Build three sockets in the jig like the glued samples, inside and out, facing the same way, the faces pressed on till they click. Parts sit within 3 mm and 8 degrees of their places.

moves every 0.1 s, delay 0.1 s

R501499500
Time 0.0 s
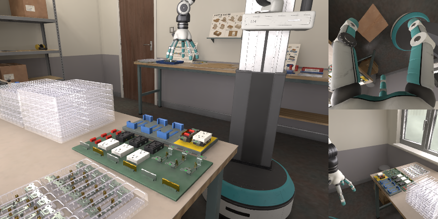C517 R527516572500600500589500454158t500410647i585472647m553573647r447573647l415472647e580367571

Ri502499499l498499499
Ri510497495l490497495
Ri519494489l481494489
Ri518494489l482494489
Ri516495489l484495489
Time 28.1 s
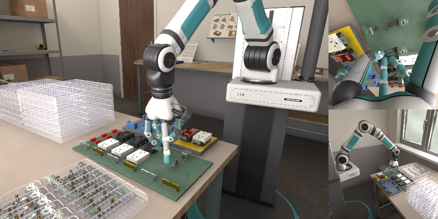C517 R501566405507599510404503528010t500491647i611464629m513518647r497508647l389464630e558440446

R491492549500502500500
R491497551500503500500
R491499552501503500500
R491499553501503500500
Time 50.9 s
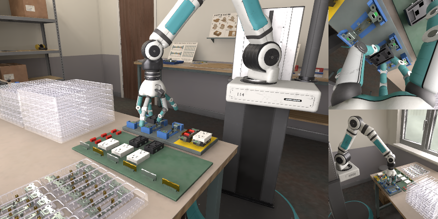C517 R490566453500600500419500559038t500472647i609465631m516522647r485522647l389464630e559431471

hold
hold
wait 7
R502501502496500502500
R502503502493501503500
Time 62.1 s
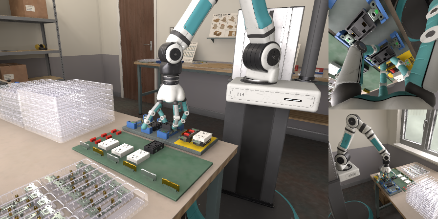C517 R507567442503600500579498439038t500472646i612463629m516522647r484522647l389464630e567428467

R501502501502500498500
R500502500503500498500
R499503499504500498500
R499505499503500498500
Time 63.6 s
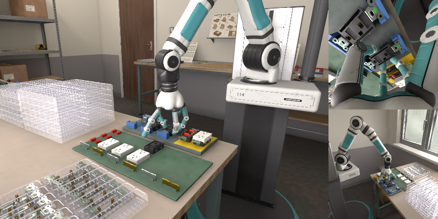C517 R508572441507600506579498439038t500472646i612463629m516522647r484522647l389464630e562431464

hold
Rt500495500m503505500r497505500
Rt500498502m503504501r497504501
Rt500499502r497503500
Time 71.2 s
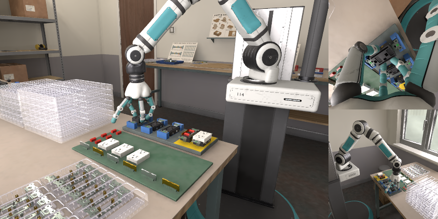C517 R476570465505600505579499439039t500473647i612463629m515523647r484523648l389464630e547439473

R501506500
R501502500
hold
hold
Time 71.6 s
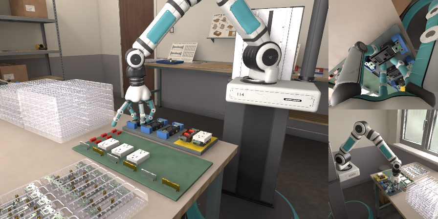C517 R476573465505600505579499439039t500473647i612463629m515523647r484523648l389464630e546440473

Rt500494499m502503499r498503499
Rt500495498
Rt500495498
Rt500492499m504505500r497505500
Rt500496501r497503500
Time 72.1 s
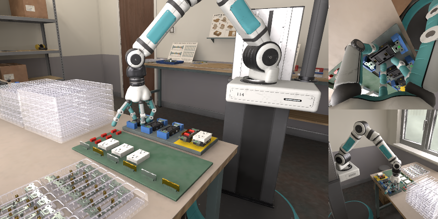C517 R476573465505600505579499439045t500469645i612463629m517525646r483525647l389464630e546440473

Rt500498502m503502501
hold
Rt500501501
hold
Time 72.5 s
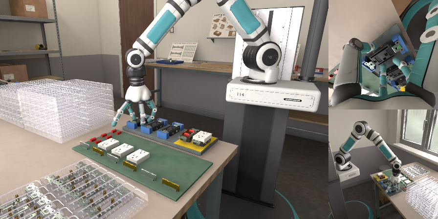C517 R476572465505600505579499439054t500465647i612463629m520528647r480528647l389464630e546440473

hold
R501490500
R501481500
R501479501
R501483501
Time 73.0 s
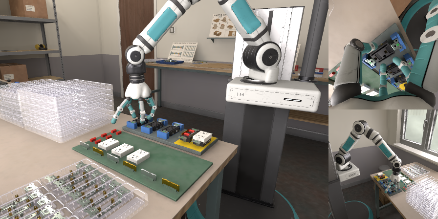C517 R476568465505600505579499439053t500465647i612463629m520528647r480528647l389464630e548438473

R501489500
hold
hold
hold
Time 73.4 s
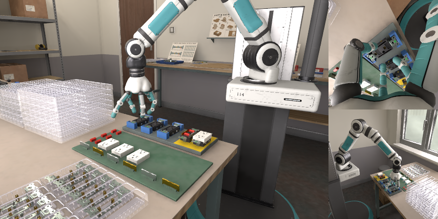C517 R476564465505600505579499439053t500465647i612463629m520528647r480528647l389464630e550436474

Rt500507501m498497501r502497501l507502506
Rl508502506
Rt500508500m497497501r502497501l508502506
Rt500506499m496495500r502497501l509503506
Rm496495499r502497501l509503506
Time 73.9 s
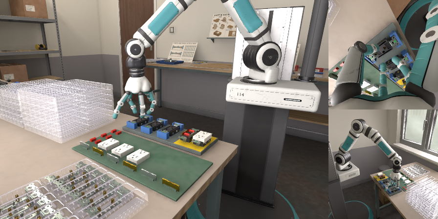C517 R476564465505600505579499439045t500472648i612463629m519526648r481526648l396466635e550436474

Rm497495499r502497501l509503505
Rm498497499r502497501l509503505
Rr502496500l509503505
Rr503496500l509503504
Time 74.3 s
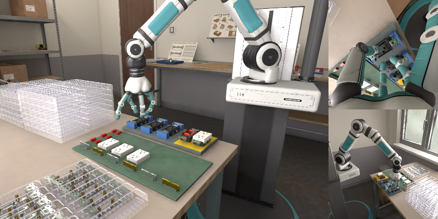C517 R476564465505600505579499439036t500475647i612463629m515521647r483523649l405469641e550436474

Rr504495499l509503504
Rr504495499l507502503
Rr504494498l507502502
Rr503495498l506502501
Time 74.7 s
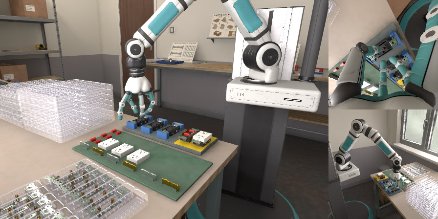C517 R476564465505600505579499439032t500476647i612463629m515520647r487518648l415472646e550436474

hold
Rl504502501
Rl505502500
hold
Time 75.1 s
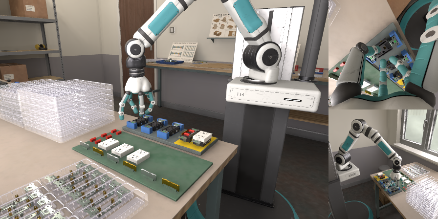C517 R476564465505600505579499439028t500476647i612463629m515520647r490513647l422475647e550436474

Rl504501500
Rl504501500
Rl505501500
hold
Rl504501500
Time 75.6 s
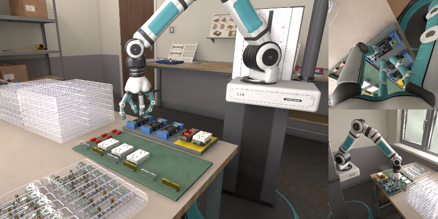C517 R476564465505600505579499439028t500476647i612463629m515520647r490513647l429477647e550436474

hold
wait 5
R500499500500501500500
R497498499500507500500
R494498496500514501500
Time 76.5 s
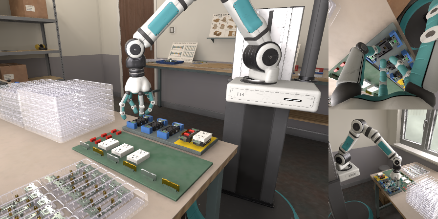C517 R476564465506600505578499438028t500476647i612463629m515520647r490513647l432478647e550436474

R489499493501523502500
R486499491501531502500
R484499490500536503500
R483499490500538503500
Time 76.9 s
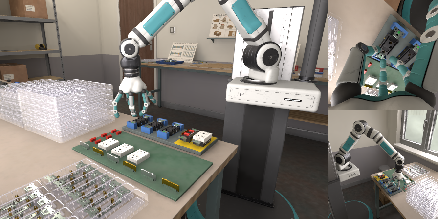C517 R470563461505600504548501412028t500476647i612463629m515520647r490513647l432478647e547439472

R483499489500538503500
R483499489500538502500
R483499489500538502500
R483499489500538502500
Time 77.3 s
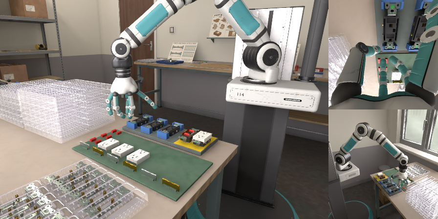C517 R462564456503600502490503401028t500476647i612463629m515520647r490513647l432478647e543442471

R483499489500538502500
R483500490499537502500
R484504490499535502500
R486509491499532502500
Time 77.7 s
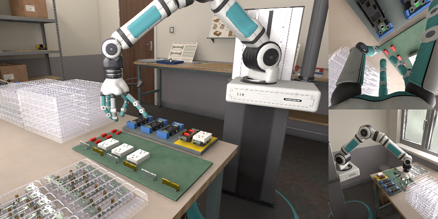C517 R454564451502600501437502422028t500476647i612463629m515520647r490513647l432478647e538447469

R491514494499521501500
R497516497499510501500
R500510499500504501500
hold
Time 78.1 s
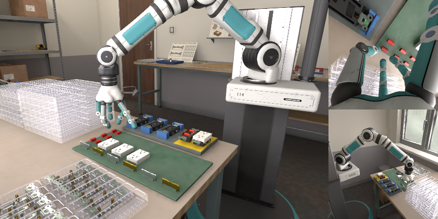C517 R450571449500600500418500442028t500476647i612463629m515520647r490513647l432478647e534452467

hold
hold
hold
R501504501
R501510501
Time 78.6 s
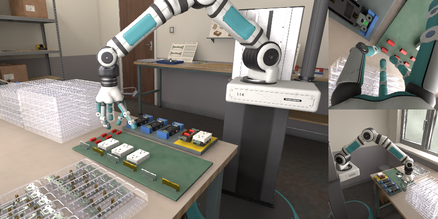C517 R450571449500600500418500442028t500476647i612463629m515520647r490513647l432478647e534453467

R501511500
R500508500
R501504500
hold
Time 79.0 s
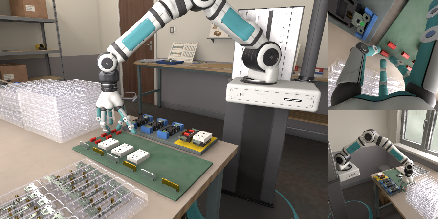C517 R450576449500600500418500442028t500476647i612463629m515520647r490513647l432478647e532455467

hold
hold
R501499501t500506500m496495500
hold
hold
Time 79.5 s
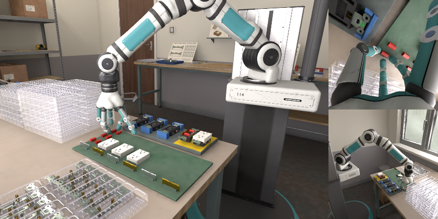C517 R450576449500600500418500442025t500478647i612463629m513519647r490513647l432478647e532455467

hold
hold
hold
hold
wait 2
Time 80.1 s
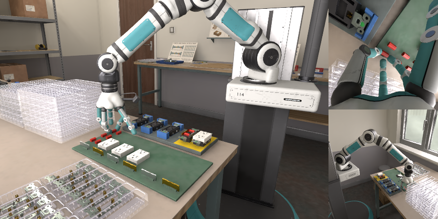C517 R450576449500600500418500442020t500481647i612463629m511515647r490513647l432478647e532455467

hold
R502487501500502500500
R504475502500506500500
R510473506500517500500
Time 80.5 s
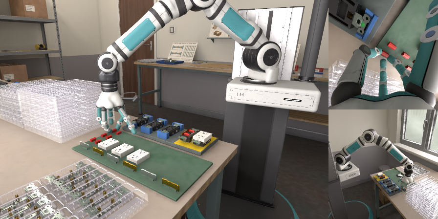C517 R450574449500600500418500443020t500481647i612463629m511515647r490513647l432478647e533454467

R516478510500528500500
R520487513500535500500
R522495514500539500500
R522499514500540500500
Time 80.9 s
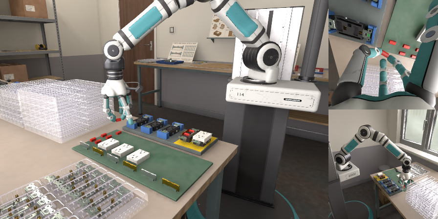C517 R456565453500600500402500479020t500481647i612463629m511515647r490513647l432478647e540446469

R522499513500539500500
R522498513500539500500
R522498514500539500500
R521499513500538500500
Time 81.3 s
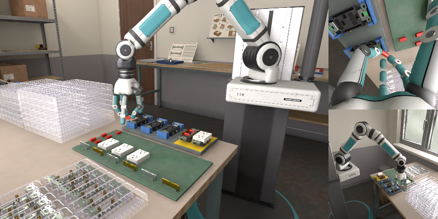C517 R466565459500600500408500539020t500481647i612463629m511515647r490513647l432478647e546440472

R519500512500534500500
R514503509500525500500
R509506505500515499500
R504504502500507500500
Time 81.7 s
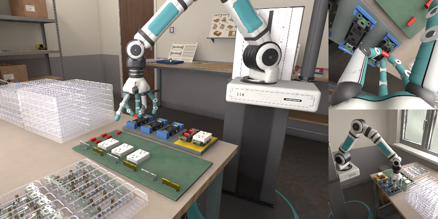C517 R474565464500600500438500579020t500481647i612463629m511515647r490513647l432478647e550436474

R501501501500502500500
hold
hold
hold
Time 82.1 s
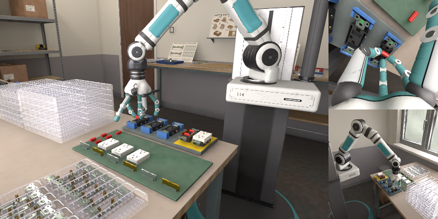C517 R474567464500600500443500582020t500481647i612463629m511515647r490513647l432478647e550437474

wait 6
R501502500
R502504500
R502504500
R501503500
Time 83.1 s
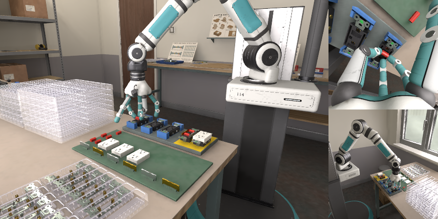C517 R475568464500600500443500582020t500481647i612463629m511515647r490513647l432478647e549437474

hold
R500500500
hold
hold
hold
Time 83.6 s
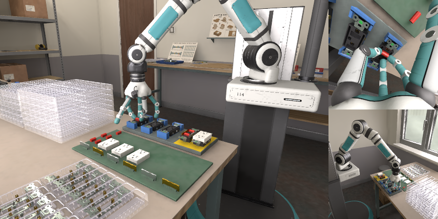C517 R475569464500600500443500582020t500481647i612463629m511515647r490513647l432478647e549437474

Rt500494500m503504500
hold
Rm503504500
hold
hold
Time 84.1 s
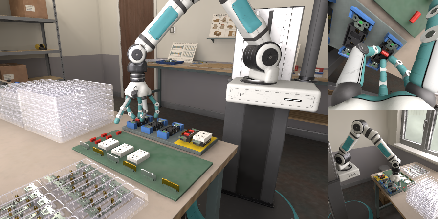C517 R474569464500600500443500582026t500476647i612463629m513519647r490513647l432478647e549437474

hold
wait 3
R500493499500496500500
R497487496500490500500
R492490491500480500500
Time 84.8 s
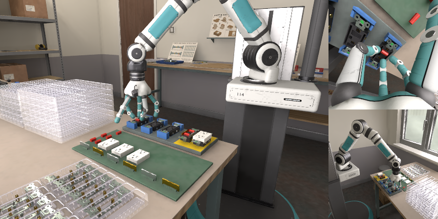C517 R474567463500600500439500580027t500476647i612463629m514520647r490513647l432478647e549437474

R488496487500469500500
R486500485500464500500
R485500484500462500500
R485499484499461500500
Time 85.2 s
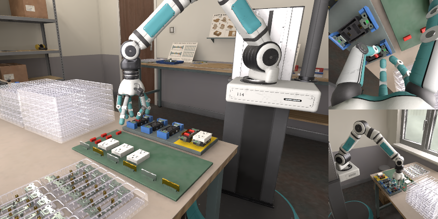C517 R468566458500600500410500543027t500476647i612463629m514520647r490513647l432478647e547439472

R485498484499461500500
R485499484500462501500
R485500484500462501500
R486501485500463500500
